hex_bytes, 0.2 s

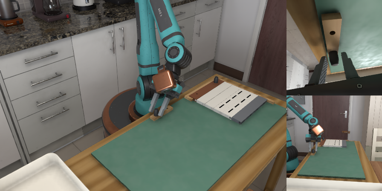R 44 595 799, -38 77 -51, 80 0 -60, 32. Camera 1377, 0 55 84, 100 1 0

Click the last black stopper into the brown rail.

800800800800800800FE7
